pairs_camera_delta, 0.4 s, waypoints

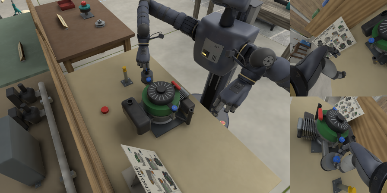R 9 -168 1055, 4 64 76, -4 76 -64, 19, tips 15 29 124, 24 64 125, 6 63 125, -10 41 57, -22 41 52. L 302 44 688, 5 64 77, 79 -49 36, 63, tips 15 -8 124, 24 -85 125, 6 -85 125, -10 -40 66, -21 -39 60. Base. Camera 1639, -4 -65 -76

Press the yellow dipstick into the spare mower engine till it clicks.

R: position x=+2 y=+0 z=+0 rotation rx=+1.7 ry=+25.1 rz=+29.5 grip=-14 thumb thumb_x=+3 thumb_y=+14 thumb_z=-4 index index_x=-2 index_y=-10 index_z=-3 middle middle_x=+1 middle_y=-6 middle_z=-2 ring ring_x=-1 ring_y=+2 ring_z=-1 little little_x=+0 little_y=+0 little_z=+0 | L: position x=+0 y=-1 z=+0 rotation rx=+0.0 ry=+0.2 rz=+0.2 grip=+1 thumb thumb_x=+0 thumb_y=+0 thumb_z=+0 index index_x=+0 index_y=+0 index_z=+0 middle middle_x=+0 middle_y=-1 middle_z=+0 ring ring_x=+0 ring_y=+0 ring_z=+0 little little_x=+0 little_y=+0 little_z=-1 | base forward=+0 left=+0 turn_left=+0.0
